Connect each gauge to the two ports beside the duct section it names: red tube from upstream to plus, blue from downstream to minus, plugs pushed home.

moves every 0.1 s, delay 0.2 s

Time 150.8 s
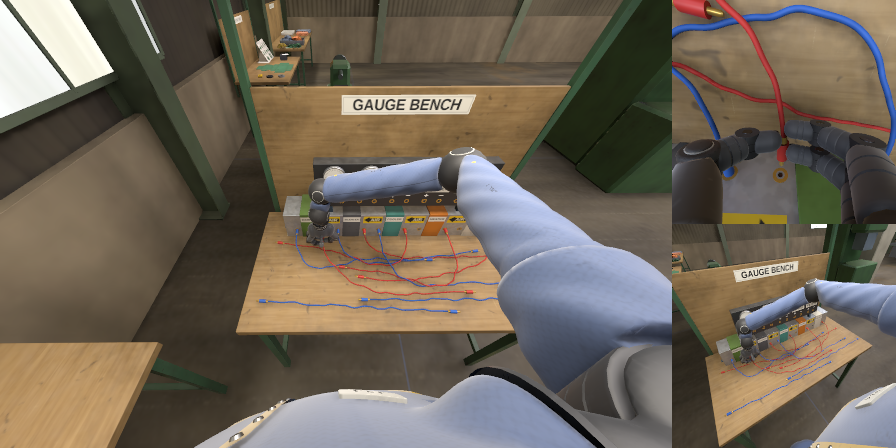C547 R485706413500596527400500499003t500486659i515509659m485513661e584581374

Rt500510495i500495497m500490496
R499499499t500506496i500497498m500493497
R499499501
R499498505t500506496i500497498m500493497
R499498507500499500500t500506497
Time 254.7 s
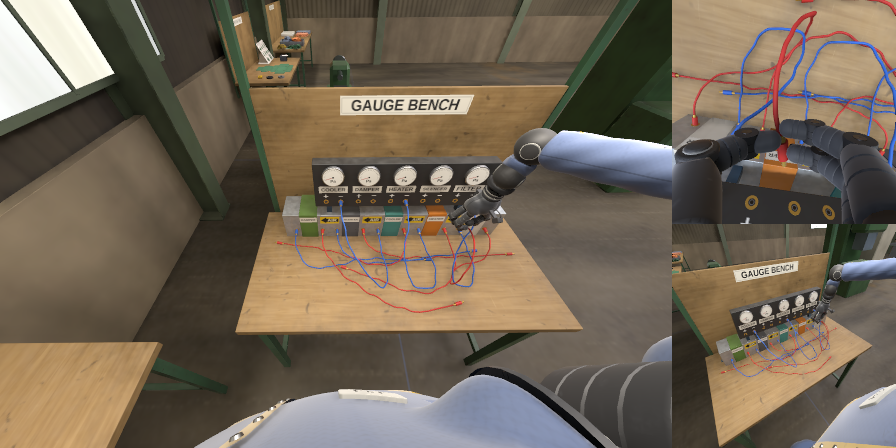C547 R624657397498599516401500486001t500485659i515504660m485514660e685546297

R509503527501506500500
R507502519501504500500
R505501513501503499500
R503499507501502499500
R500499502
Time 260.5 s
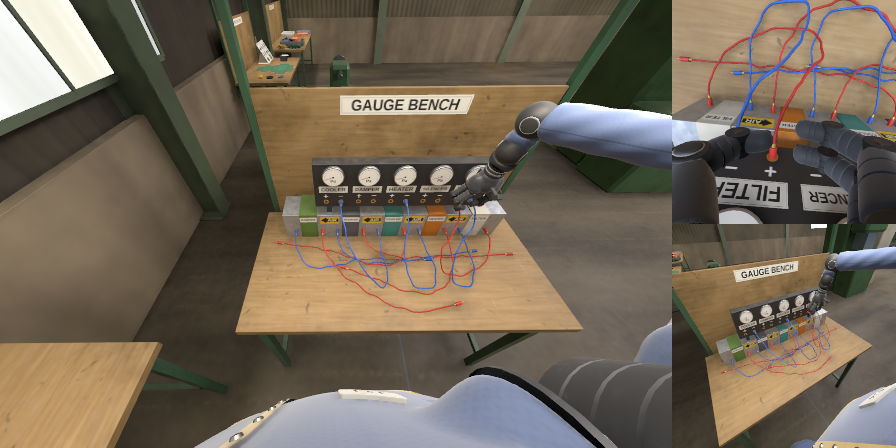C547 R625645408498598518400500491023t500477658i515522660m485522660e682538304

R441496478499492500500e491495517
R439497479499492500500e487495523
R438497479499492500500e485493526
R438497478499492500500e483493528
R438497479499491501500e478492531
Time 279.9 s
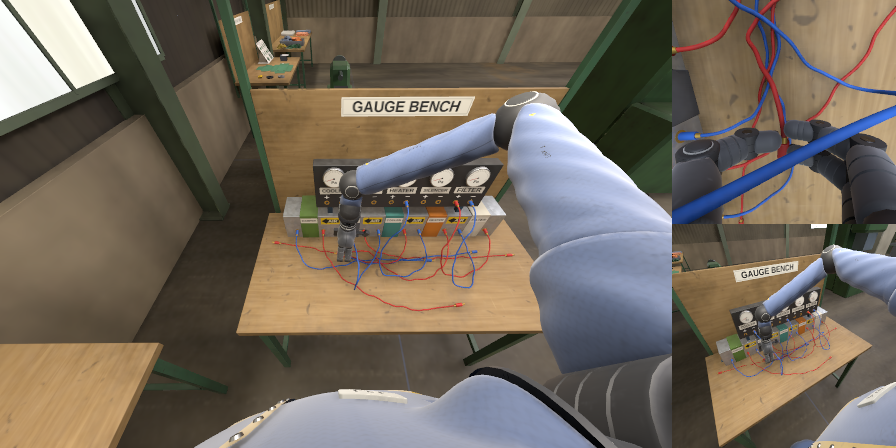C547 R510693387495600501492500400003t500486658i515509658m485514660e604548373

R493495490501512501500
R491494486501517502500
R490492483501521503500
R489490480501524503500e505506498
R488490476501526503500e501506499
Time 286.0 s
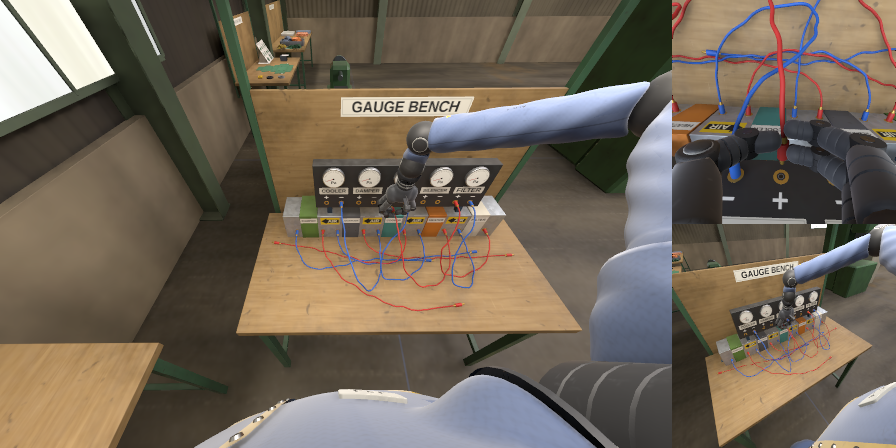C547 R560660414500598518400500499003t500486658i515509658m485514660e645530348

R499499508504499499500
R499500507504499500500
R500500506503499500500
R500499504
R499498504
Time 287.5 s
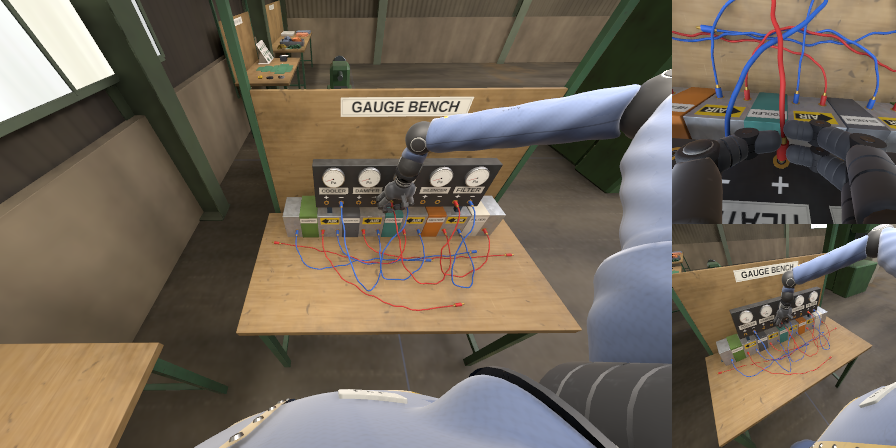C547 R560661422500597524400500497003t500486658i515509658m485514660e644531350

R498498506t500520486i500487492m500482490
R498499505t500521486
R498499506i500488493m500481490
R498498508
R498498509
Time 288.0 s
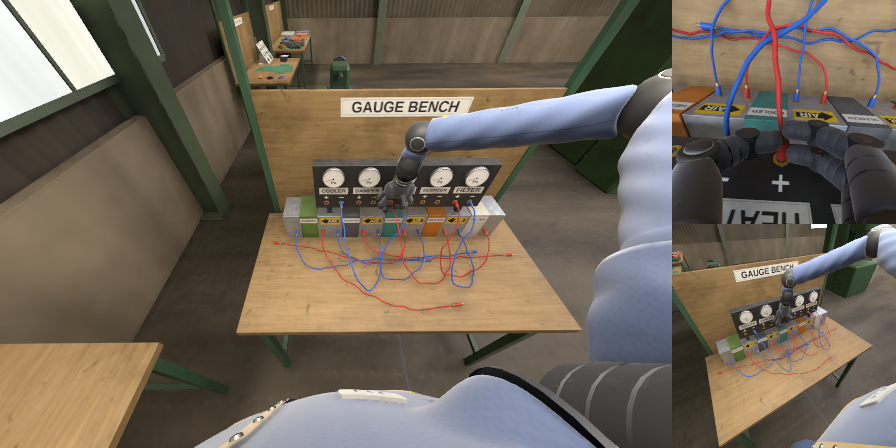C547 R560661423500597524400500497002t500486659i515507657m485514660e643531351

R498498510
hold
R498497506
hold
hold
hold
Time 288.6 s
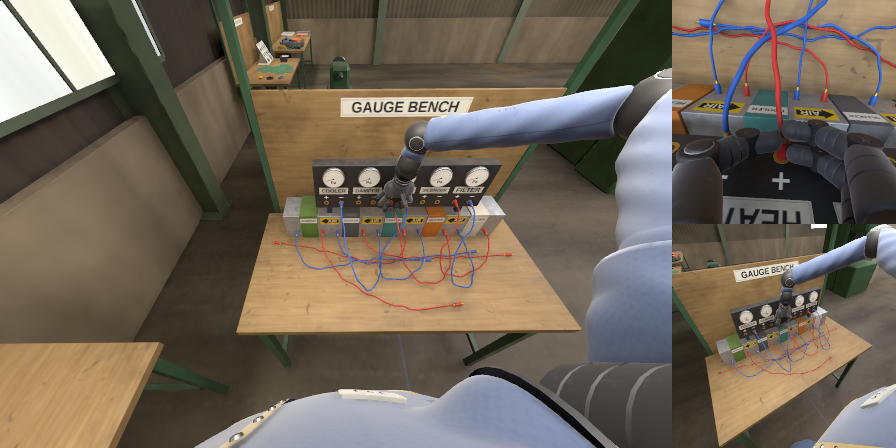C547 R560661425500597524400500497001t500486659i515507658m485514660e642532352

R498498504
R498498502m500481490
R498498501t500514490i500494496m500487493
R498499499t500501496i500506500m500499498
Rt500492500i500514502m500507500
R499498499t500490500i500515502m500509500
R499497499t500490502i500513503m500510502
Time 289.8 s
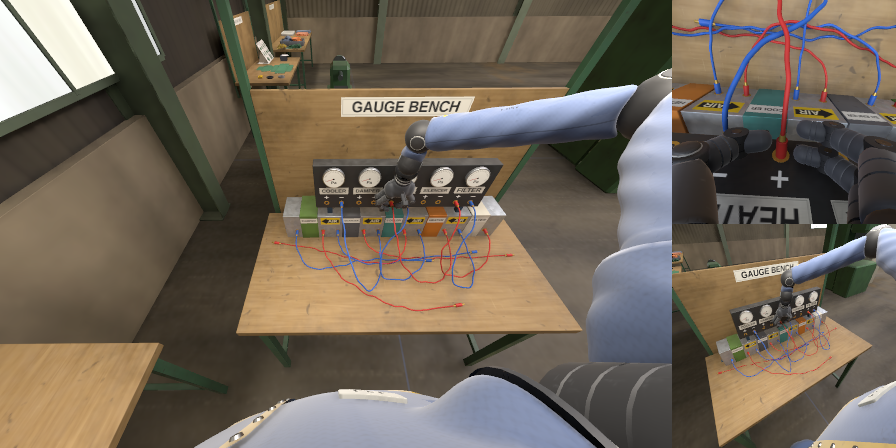C547 R560660424500597524400500497024t500476659i515523660m485522660e644531350

R498484490500501500500
R499481484e505491494
R500478475500503500500e509488490
R500478466499504500500
R506481460499507500500
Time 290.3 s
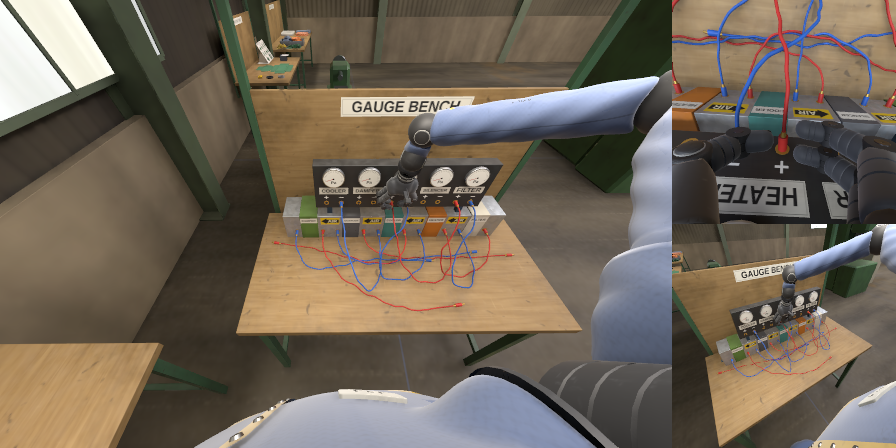C547 R560653419500597524400500498022t500477659i515522660m485522660e646528347

R512486458499510500500
R521490456498514500500e521499479
R529495456498518500500e525502475
R535500457498520500500e527506472
R536505457497521500500e529510470
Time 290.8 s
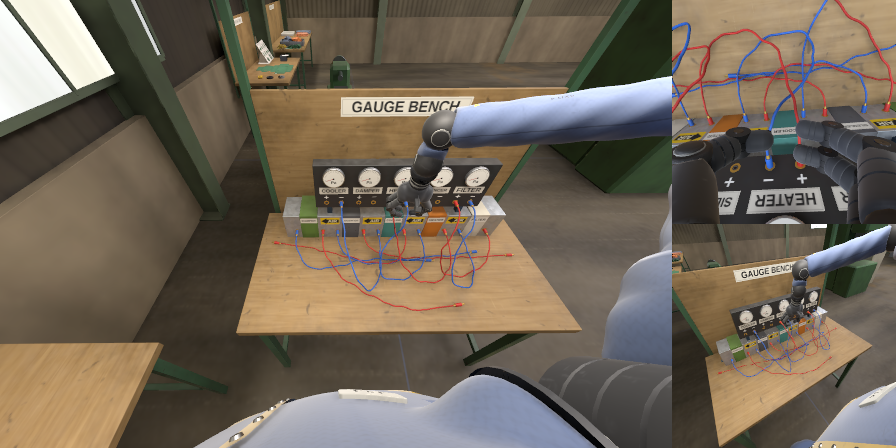C547 R570645395505597523402500521022t500477659i515522660m485522660e658525335

R535513459497522501500e526513471
R534521462497522501500e523516473
R532528465498522500500
R530533466498522500500
R528535467498521501500
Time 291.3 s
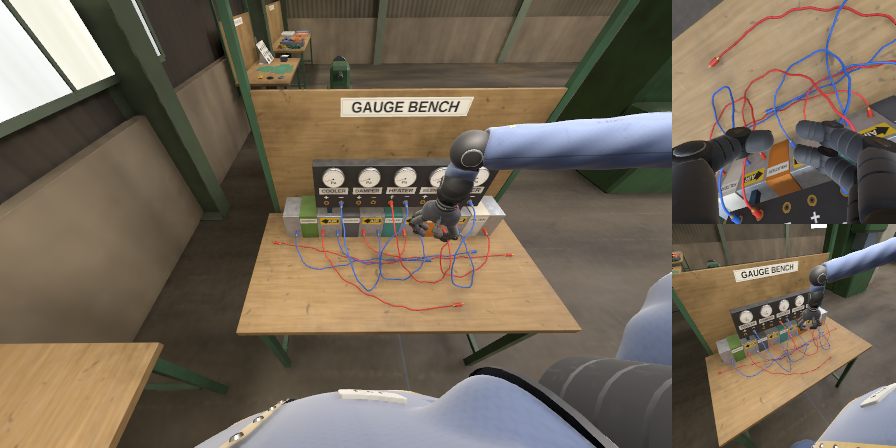C547 R587652376510598517416499554022t500477659i515522660m485522660e669530323

R528535467498521501500
R529535467499521501500e518520472
R529535468499521502500e518518470
R528535468499521502500e517516469
R526535470499520502500
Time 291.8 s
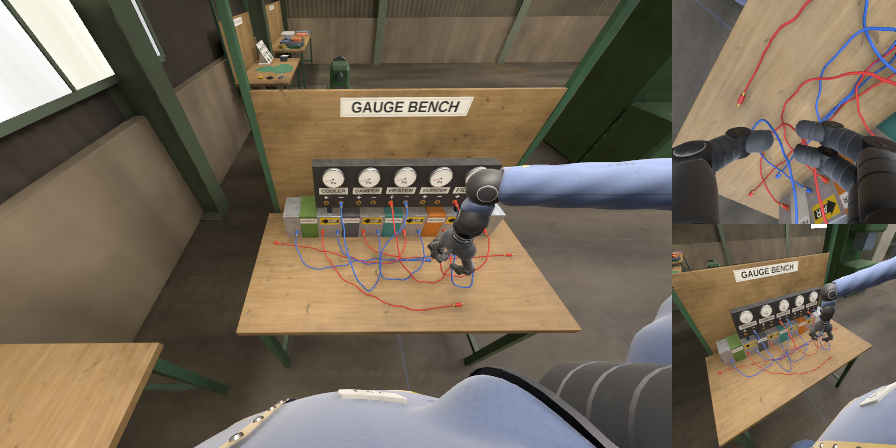C547 R603673359513599509444500583022t500477659i515522660m485522660e678541311

R522534474500517501500
R518533479500514501500
R513532485500510501500
R508530490500506501500
R505529492500505500500
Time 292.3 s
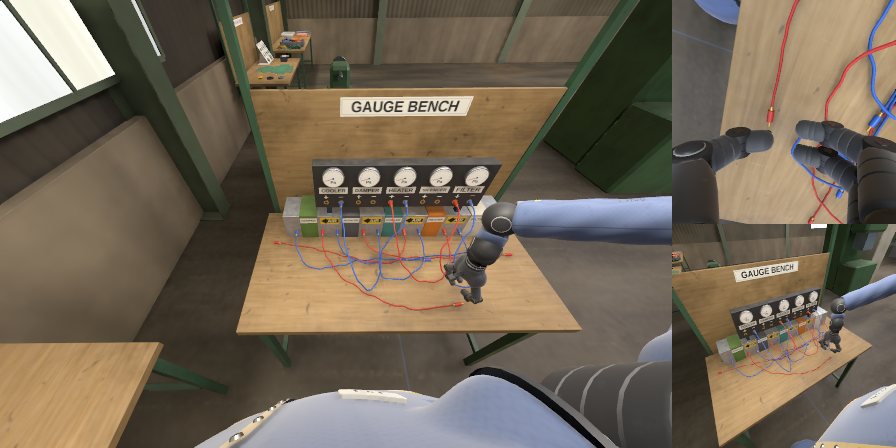C547 R617693345513599503475500597022t500477659i515522660m485522660e685550298

R504528493500504500500
R504525494501503501500
R503519495501502501500
R502511496e502509494
R500505497500501500500e502509494
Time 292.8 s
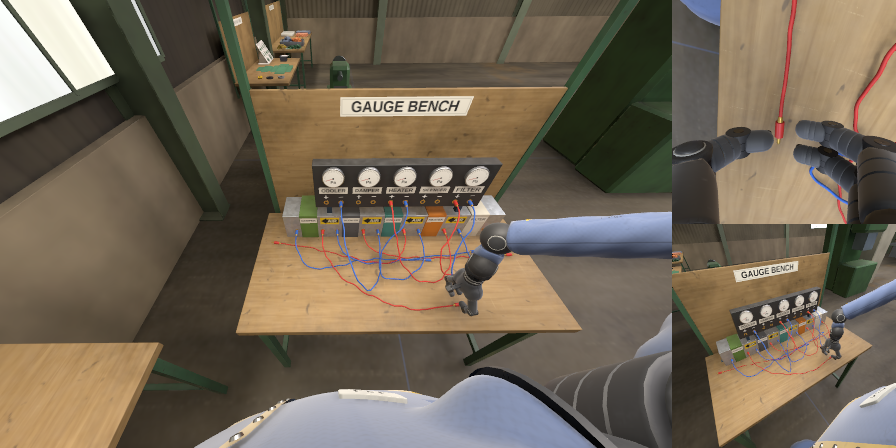C547 R620708342513599502481500598022t500477659i515522660m485522660e684555300

R499502498
hold
R499498499
hold
hold
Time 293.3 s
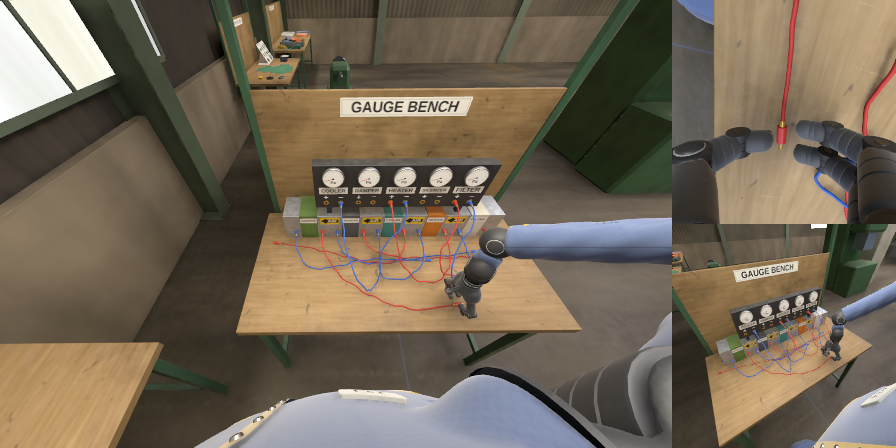C547 R620710341513599502482500598022t500477659i515522660m485522660e684557299

hold
R498501498500501500500
R497504498e500506499
R496508498500501501500e501507498
R496510498501502501500e499507500
R497511499e498507502
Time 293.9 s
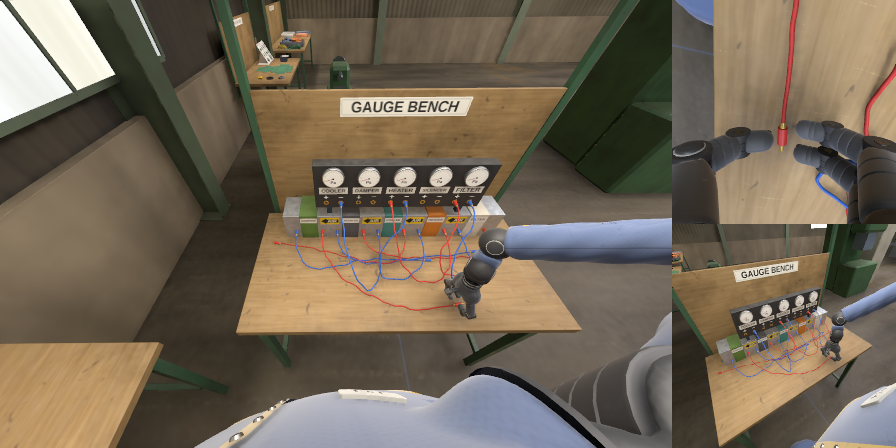C547 R619712341512599502483500599022t500477659i515522660m485522660e684559299

R499510499t500503500i500496500m500496500e498506502
R499507499t500502499i500498499m500498499e499504501
R498504499t500503500i500497500m500497500
R499501498t500502499i500498500m500498499
Rt500506497i500496499m500495498
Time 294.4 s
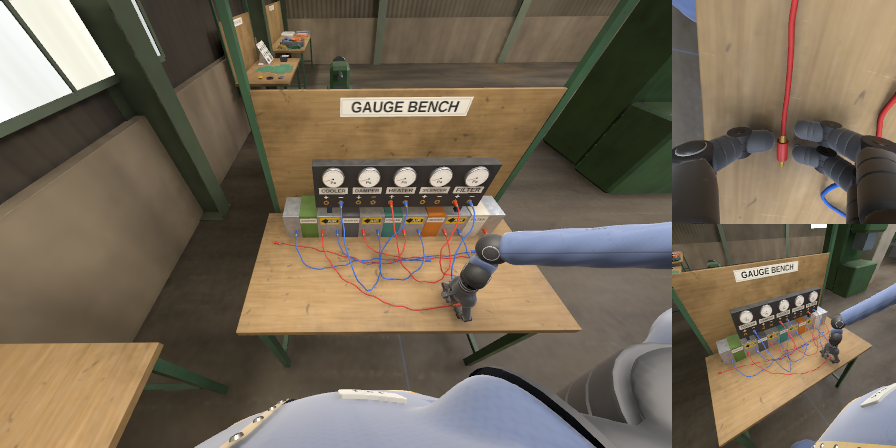C547 R619717341512599502485499599018t500479658i515519659m485520660e683561301

Rt500509495i500492497m500492496
Rt500507496i500494498m500493497
Rt500505498i500495499m500495498
Rt500505498m500495499
R499495499t500502500i500499501m500498501
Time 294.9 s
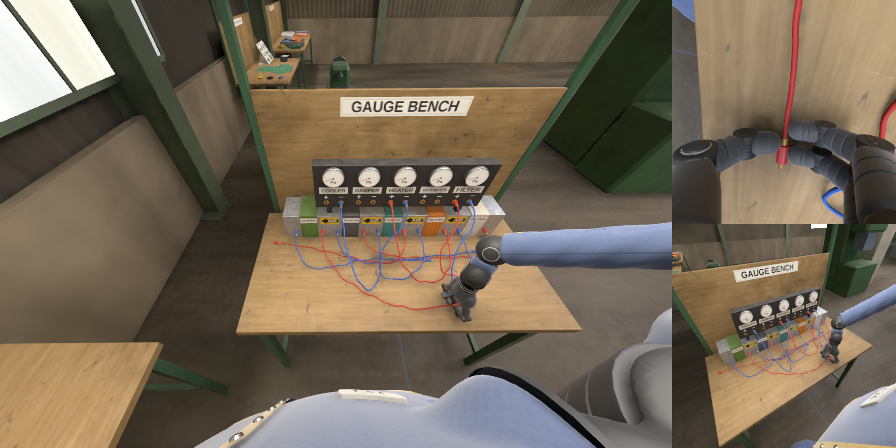C547 R619718341511599502485499599006t500485656i515513657m485514657e683561301

R499491499
R499487499i500499501
R499484499t500503499i500498500m500497499
R499484499
R500486499m500496499
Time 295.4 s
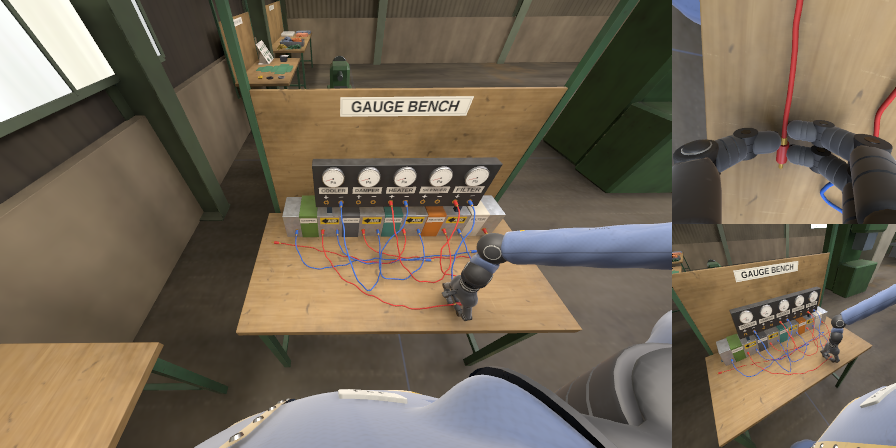C547 R618714341511599502485499599006t500485657i515512659m485514659e684560298

R499491499
Rt500504499
hold
Ri500498499
Rm500496499
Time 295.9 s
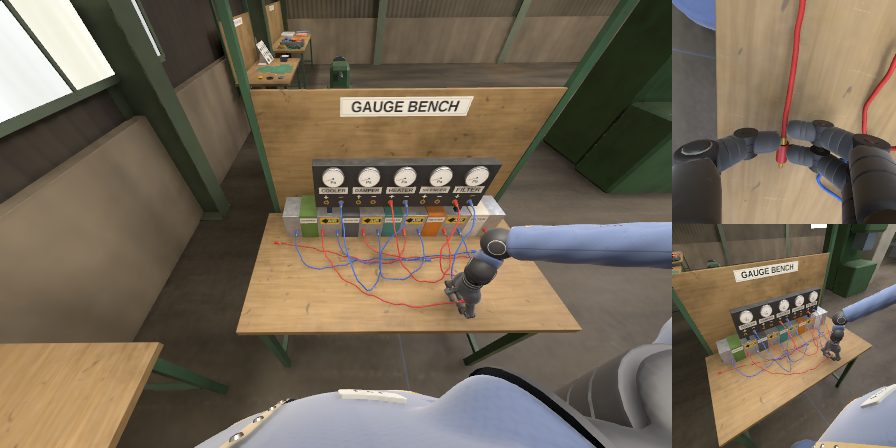C547 R619710341511599502485499599005t500485658i515512659m485513659e685559297

R498497499t500504498
R496494498500499500500
R492488496i500497500
R487482494500498499500
R481476492500496499500i500497499
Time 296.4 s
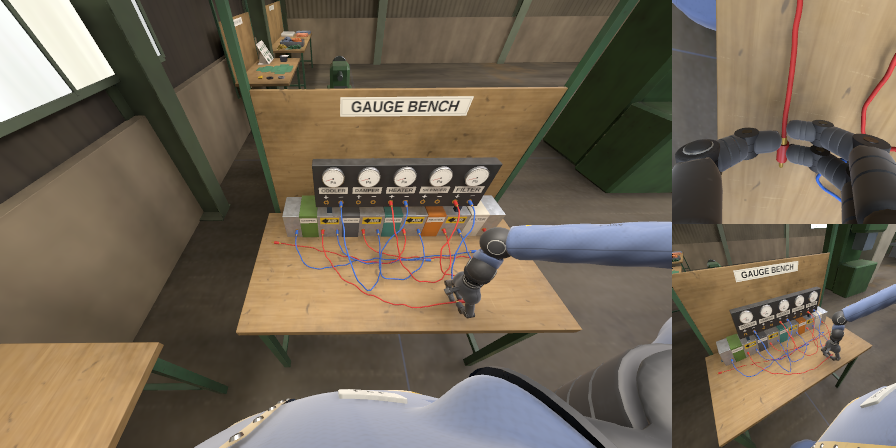C547 R618709341511599502484499599004t500486658i515512659m485514660e685559297

R474471491500495500500t500505497m500495498
R466469491500493500500i500497498e493494514
R459470491499490499500t500506496i500496498m500494497e489495527
R453472492499488499500t500508496m500493497e482496537
R449474492500486499500t500509495i500495497e476498543
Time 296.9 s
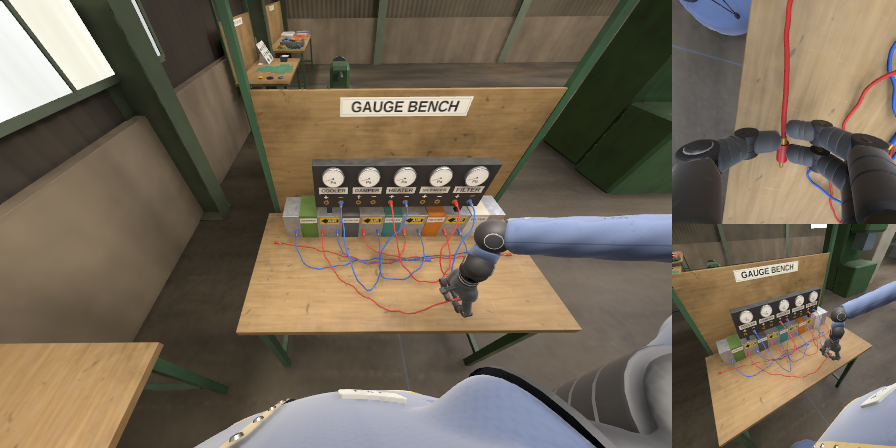C547 R607697337511599504476499597004t500486658i515511659m485513660e684557300

R446473492500485499500i500494497m500491496e469497550
R444474492500485499500t500511494i500493497m500490496e463496555
R444475495500484499500e458495556
R444476498499484499500e452492556
R445476503499485499500m500489495e450491552
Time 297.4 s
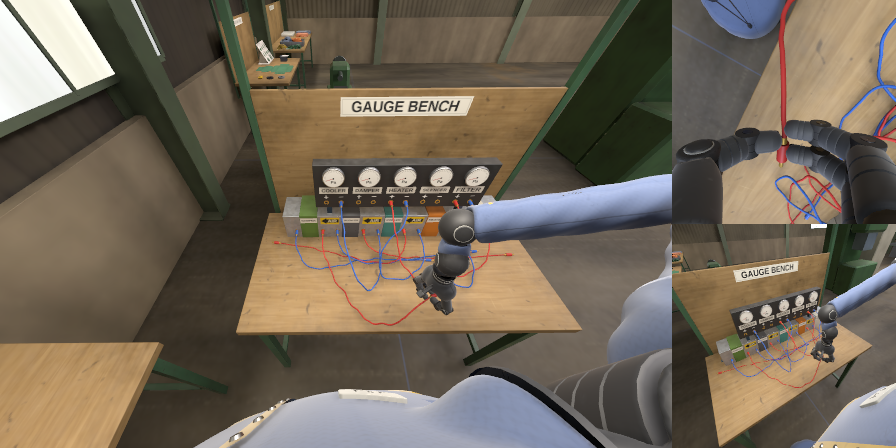C547 R577681333511599508449499586002t500486659i515509659m485513660e662554333

R446476508500485499500t500510494e450488545
R448477513500484500500t500511493i500493496e453486538
R450478519500484500500t500510494i500494497m500490496e456480532
R458481525500485500500t500509495i500495498m500491497e462468523
R465480534501485500500t500508495i500496498e468450516
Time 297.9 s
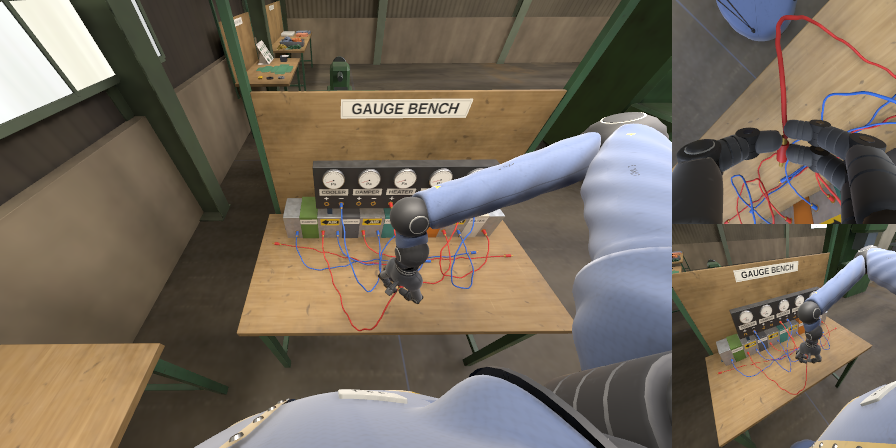C547 R551671337510599511428500570002t500486659i515509659m485513660e638550356

R476485541501484500500t500506497i500498499m500493498e486462504
R485487548501484500500t500507496i500497498m500492497e504481495
R493491554500485500500t500509495i500496498m500492496e517494490
R497491557501485501500t500510494i500494497m500491495e518497489
R498492557501484500500t500511493i500494496m500490494e514498492
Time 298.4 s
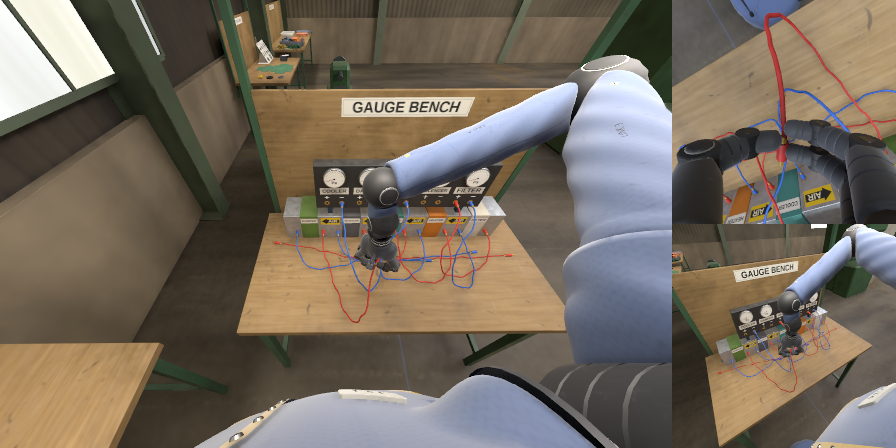C547 R536662356508599514411500546003t500486660i515509660m485513661e623531364

R496492557501485500500t500512493i500493496m500489495e509497495
R494495553502486500500t500512492i500493496m500489494e504501498
R493496548502487500500
R492499543502489500500m500488494e497512503
R490502538501491500500
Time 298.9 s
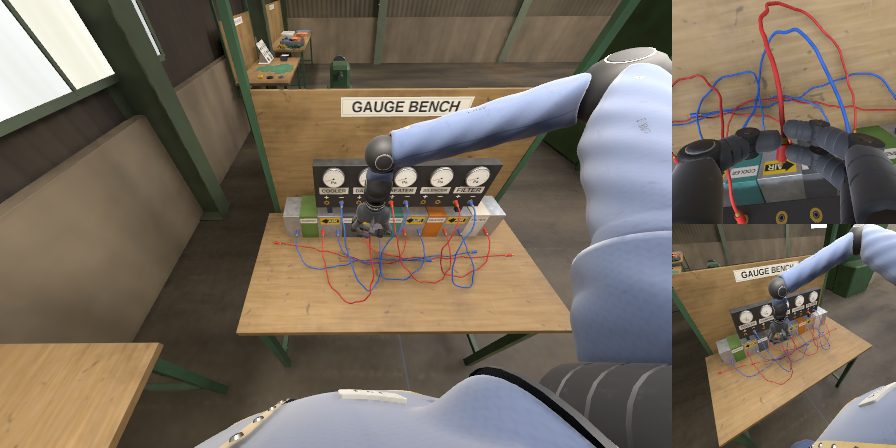C547 R532659390503599516401500517002t500486660i515508659m485513661e626529361

R489503532501493500500
R489503527502494500500
R490503521502495500500
R492502516501497500500t500511493i500494497m500490495
R495500510501498500500t500510494i500495497
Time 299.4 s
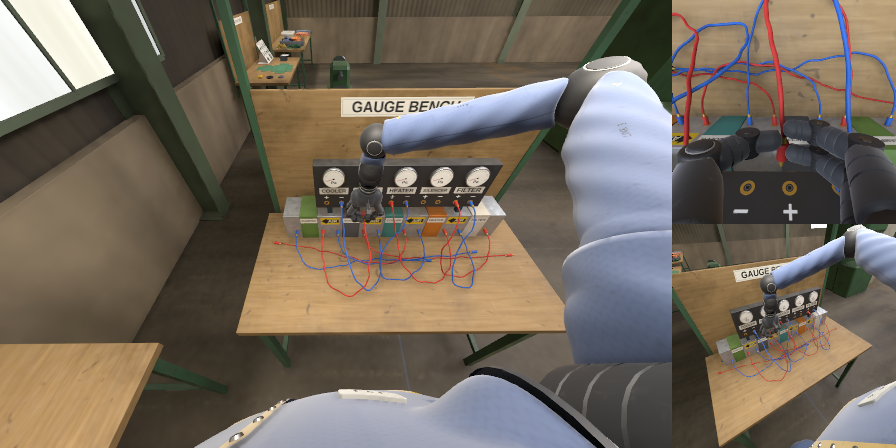C547 R527660409500599517400500502002t500486660i515508659m485513661e620532365

R497500504t500507496i500498499m500493497
R498499500
Re500499500
Ri500497498
hold
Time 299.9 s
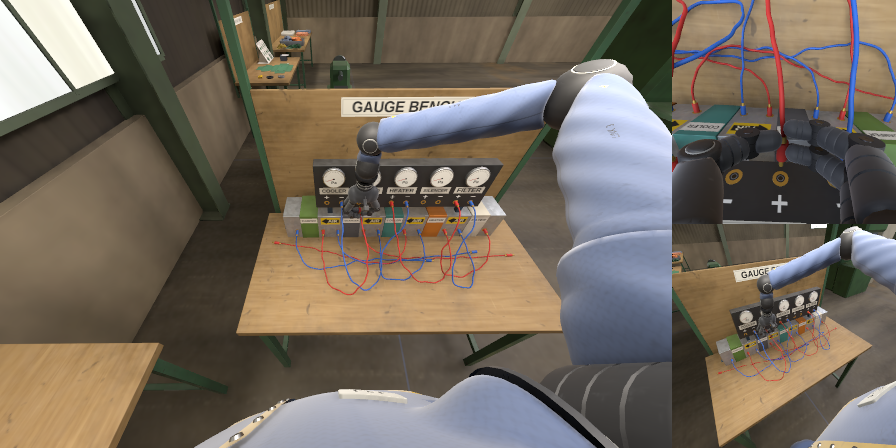C547 R526661414500598518400500499002t500486660i515509660m485513661e619533366

hold
hold
R500498503500499500500
R500498507
R499498509499498500500
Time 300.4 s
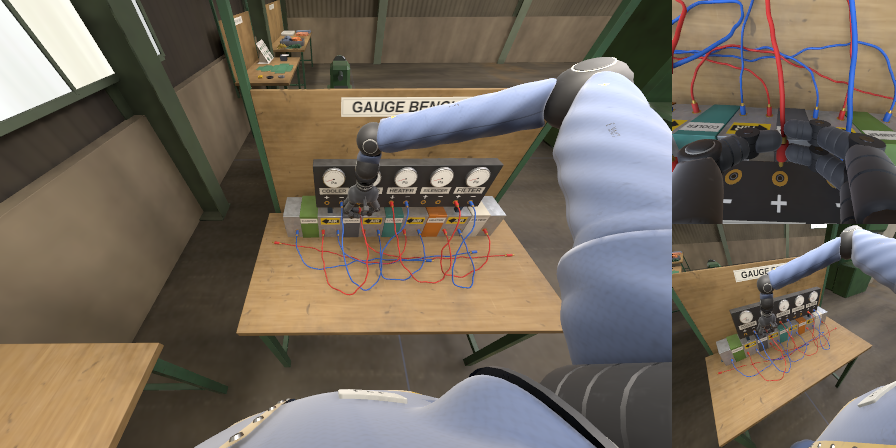C547 R526661414500598518400500499002t500486660i515509660m485513661e619532366

R499498509
R499498508
R499498505
R500498504
R500498503
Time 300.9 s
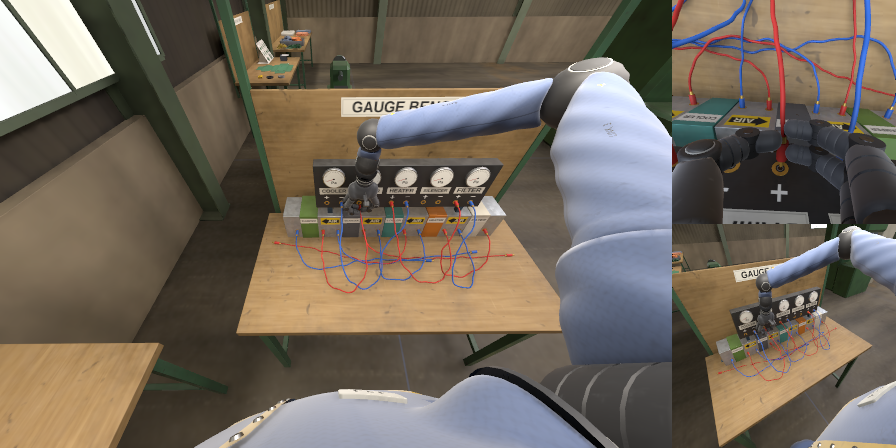C547 R526661419499599517400500497002t500486660i515509660m485513661e618533366

R499498502
R499498502
R499498502t500508495i500496497m500492496
R499498503t500509495i500495497m500491496
Rt500510494i500494497m500490495
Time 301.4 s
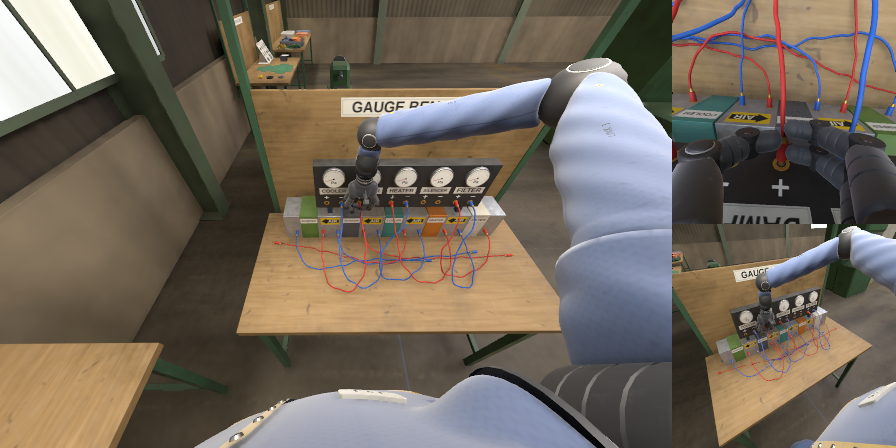C547 R526661421499599517400500497002t500486660i515509660m485513661e617533367

Rt500511493
R499498501t500512492i500493496m500489494
Ri500493496m500488494
R499498500t500515491i500491495m500486493
R499498502t500521485i500486491m500481489
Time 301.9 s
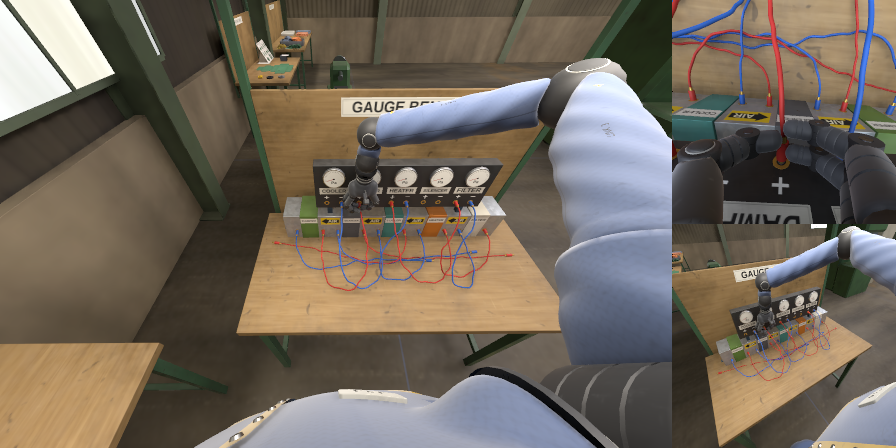C547 R526661421499599517400500497002t500486660i515508659m485513661e617533367

R499498503t500522484m500480488
R499498504t500522484i500486491
R499498506i500486491
R499498507m500479488
R499498508
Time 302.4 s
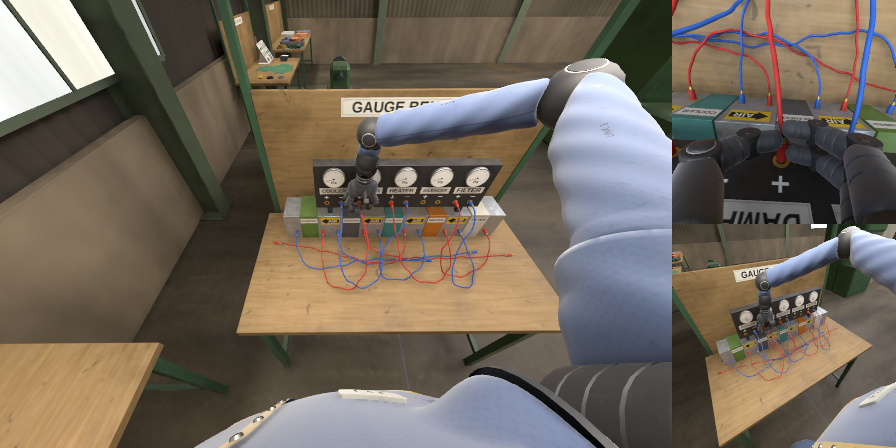C547 R526661422499599517400500497000t500487660i515507659m485513661e617533367

R499498509
R499498509
R499498507
hold
hold
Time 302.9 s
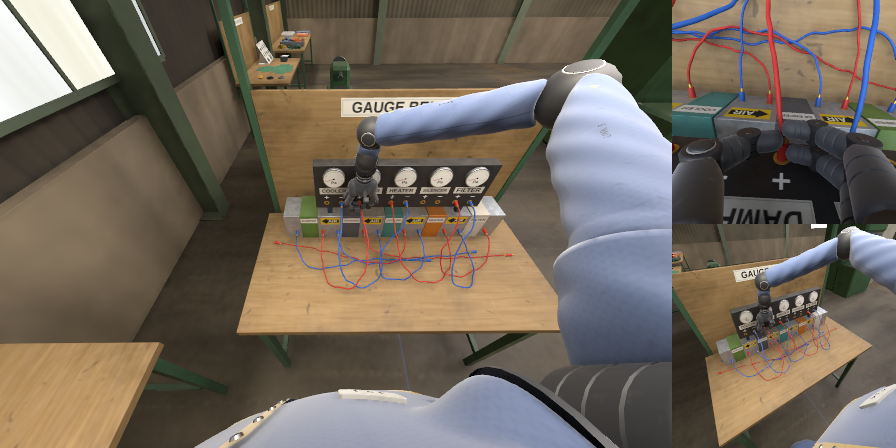C547 R526661424499599517400500496000t500487660i515507659m485513661e616533368

R499498505
R499498503
R499498501t500515488i500493494m500486491
R499498499t500501497i500505499m500498497
Rt500490500i500514501m500507499
R499498499t500489501i500515502m500509500
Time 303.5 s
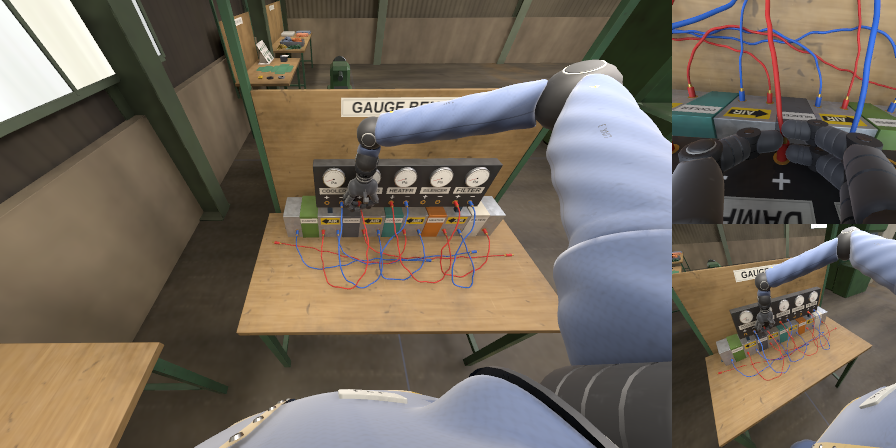C547 R526661424499599517400500496000t500487660i515507659m485513661e616534368

R499497499t500489501i500513501m500510500
R499497498t500495499i500505500m500505500
R499496497t500499499i500501500m500501500
R499495497t500501499
R499491497i500499500
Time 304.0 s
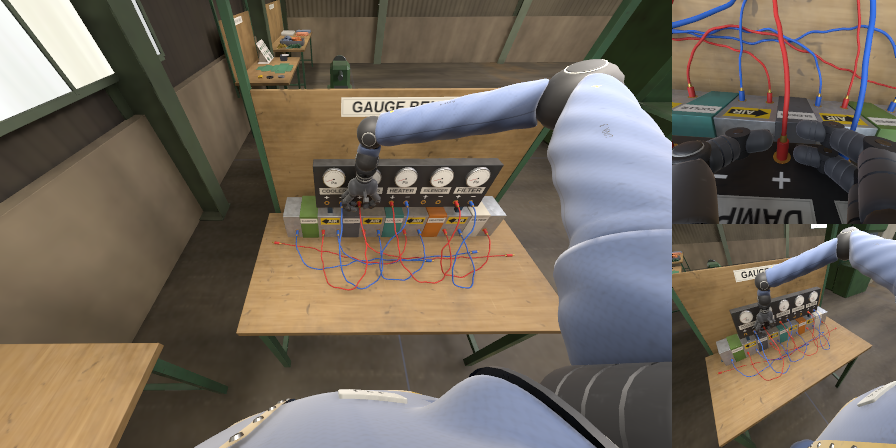C547 R526661423499599517400500497025t500475659i515523660m485523660e617533366

R499488496t500501500
R499484492
R499481486500501500500e505489496
R500478477500503500500
R501479470500505500500
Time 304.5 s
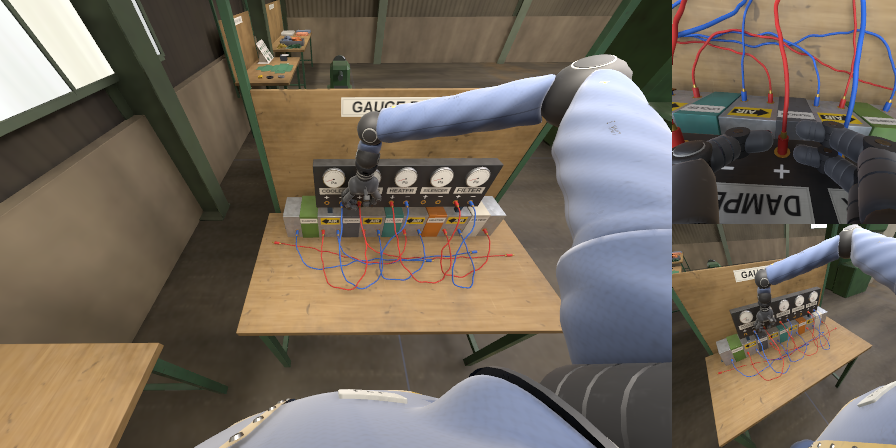C547 R526656421499599517400500497023t500477659i515522660m485522660e618531366

R506481467499507500500
R513484467499511500500
R524489472498516500500e521495487
R534493478498520500500
R541496483498523500500e526492482
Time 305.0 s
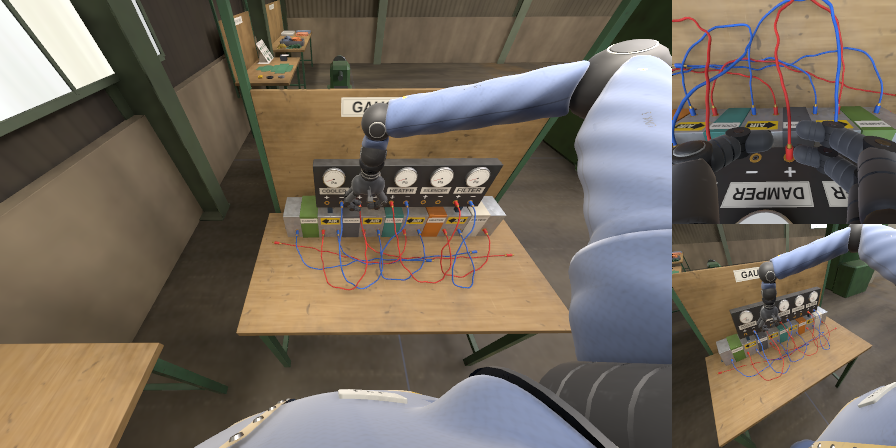C547 R529646407501599517400499509023t500477659i515522660m485522660e625525361

R545498485498525500500e526487480
R546498486498525500500e529494478
R547499486498525500500e532503476
R546499488498526500500e532508476
R544499491498526501500e530508476
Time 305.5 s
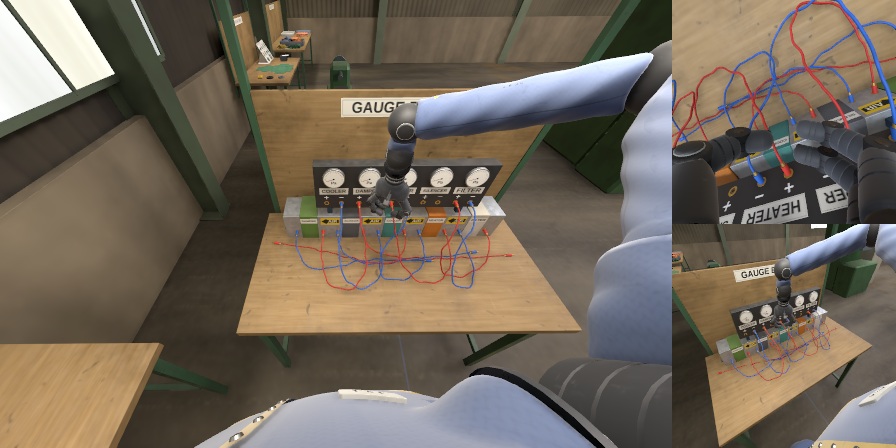C547 R554645397507599512415499553023t500477659i515522660m485522660e644521348

R542501495498525501500e526508478
R539502499499525500500e522509481
R537503502499525500500e519511483
R536503504499525501500e519509482
R534505505500524501500e516508484
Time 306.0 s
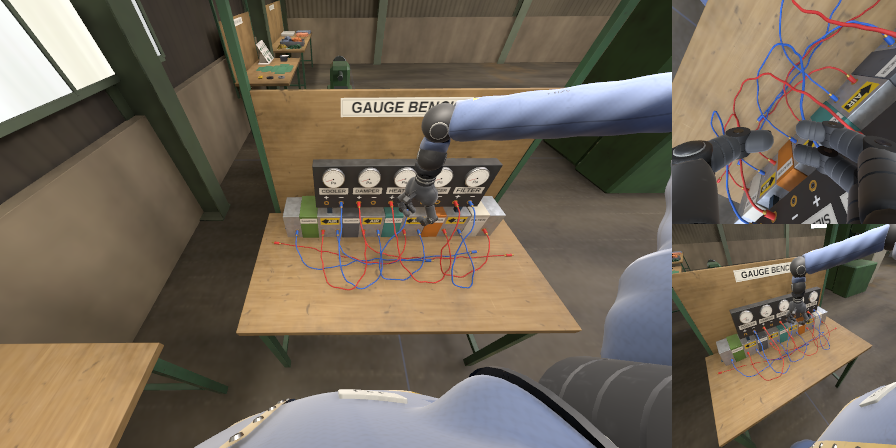C547 R576646395509599506446500584022t500477659i515522660m485522660e655524339

R532507505500523501500
R527512504500519500500
R520516503500514500500
R513518503500509500500
R507516502501505500500
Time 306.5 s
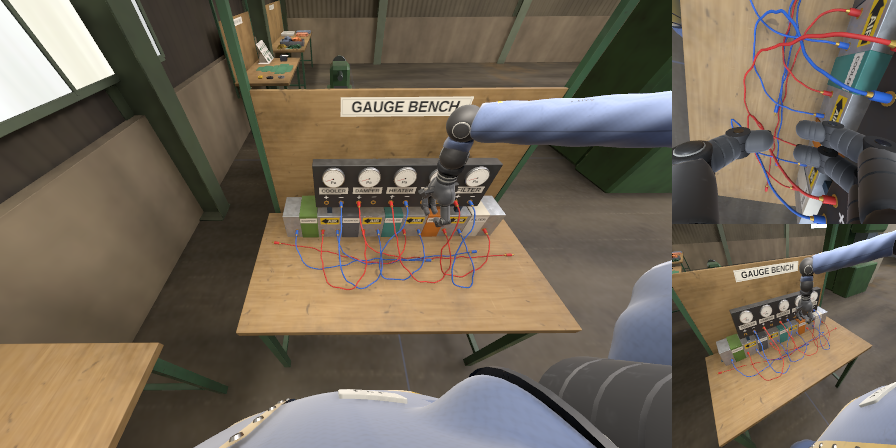C547 R595651398509600500489501599022t500477659i515522660m485522660e664530330

R503511500501503500500
R500505499
R499501499
hold
hold
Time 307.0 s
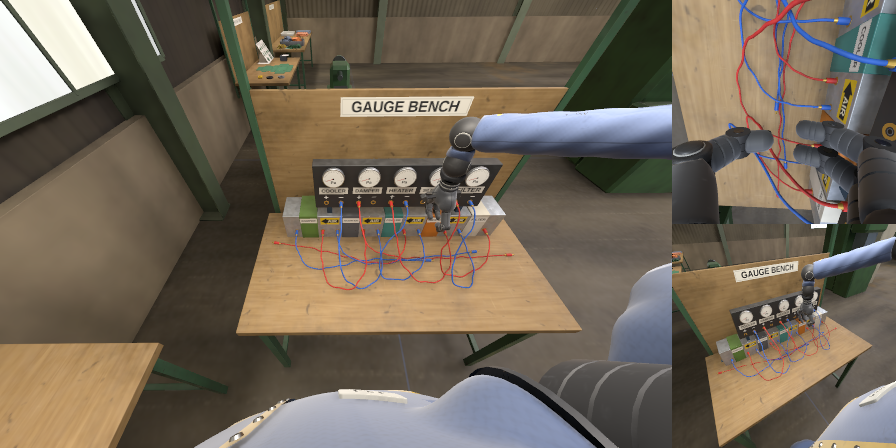C547 R598658399508600500497500600022t500477659i515522660m485522660e664533330

hold
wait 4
R499504498500501500500t500504500i500495500m500495500
R500513498500502499500e496504505
R501527497500503499500t500500499i500499500m500499500e495509507
R502538497500504499500t500505497i500496498m500496498
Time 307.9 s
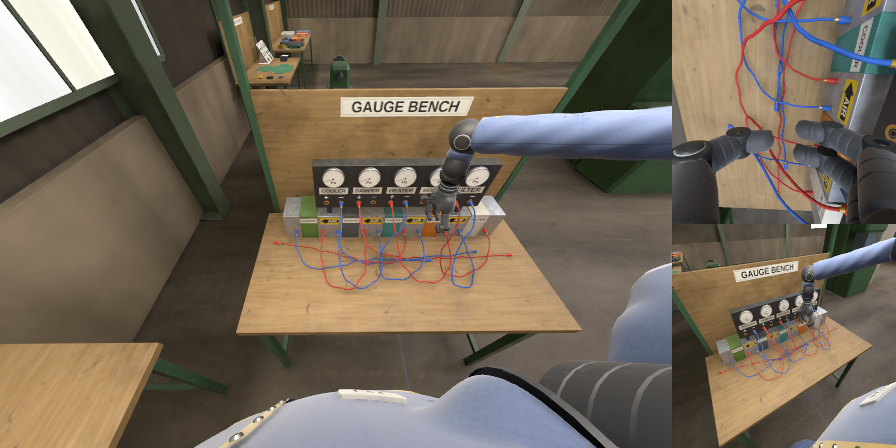C547 R598660399508600500498500600019t500479659i515520660m485520660e664534330

R503544497500504499500t500502500i500499500m500499500
R503546497500504499500t500504498i500495498m500495498
R503544497500502499500t500508496i500491496m500491496e490520512
R502541496499499498500t500499501i500500501m500501501e490519512
R504536497499497498500i500503502m500503502
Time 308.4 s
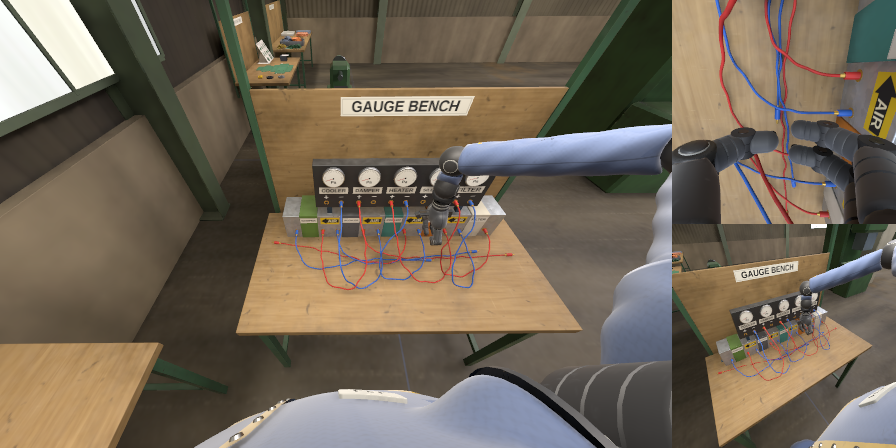C547 R600682398511599498505502600010t500483657i515516659m485515659e661542335

R506533497499497498500
R512525496499498498500e501525498
R519519494e506519493
R523515493500500499500e506511493
R521513495500500499500
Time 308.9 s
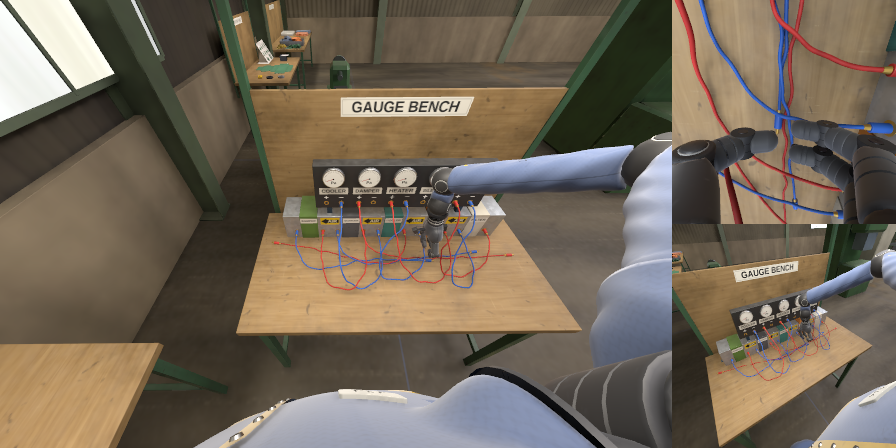C547 R605701396515599495501505600012t500482658i515517660m485517660e657553339

R514515496
R507517497500500499500
R502516498
R500515497
R499510493
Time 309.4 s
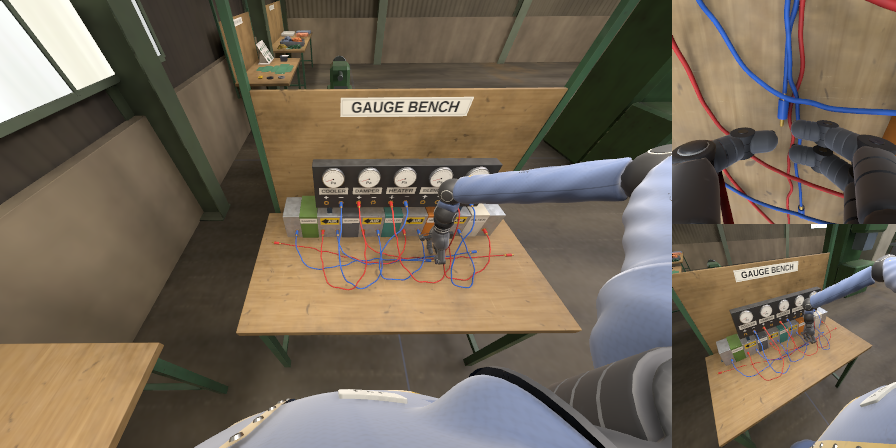C547 R613710395516599495501505600013t500482658i515517660m485517660e659558337

R499504489
R499500485
R499499484e505498495
R499499483
R499498485t500496500i500504500m500504500
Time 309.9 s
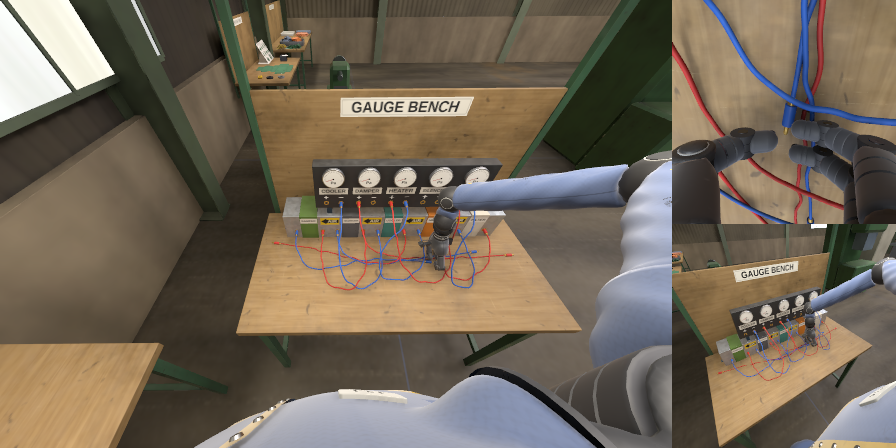C547 R613715390516599495501505600013t500482658i515517660m485517660e659561336

R498494489t500495500i500505500m500505500
R497491493500502501500
R496490496502508502500i500502500
R495492498503513502500
R495494499503512502500
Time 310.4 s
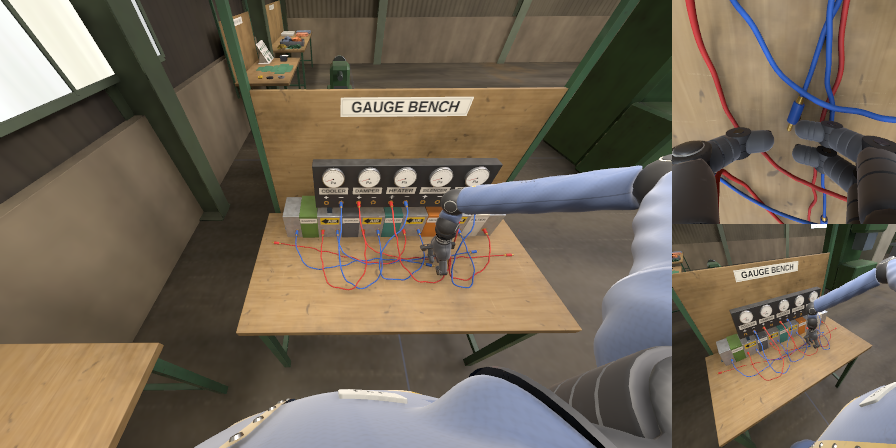C547 R613713384515599495503504600021t500477658i515521660m485521660e662559333

R495497499503509501500
hold
hold
hold
hold
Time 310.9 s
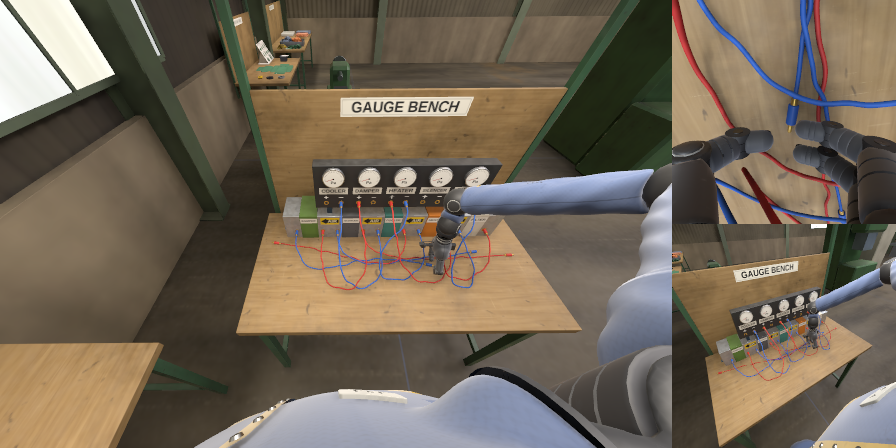C547 R611711384513599497519500598022t500477658i515522660m485521660e665560330

R499499500503502501500
R498500501506503502500
R498503502510504502500
R496505504512505502500e510505486
R496508503509504502500e505505492
